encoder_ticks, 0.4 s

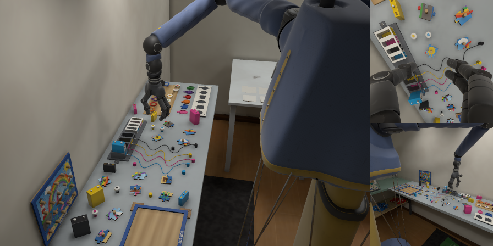R joints 98 59 -124 107 -62 -4 -21, 656 -435 963, 1 0 -100, -92 38 -1, 71, tips 0 -48 177, 15 46 178, -15 46 178. Torso joints 885. Base. Camera 265 1012 1842, 14 -84 -53, -99 -17 1
3162,2721,637,3270,1338,2002,1805,71,0,-48,177,15,46,178,-15,46,178,885,0,0,2048

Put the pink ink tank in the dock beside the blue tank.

3140,2849,668,3299,1298,1979,1846,72,0,-48,177,15,46,178,-15,46,178,884,0,0,2048
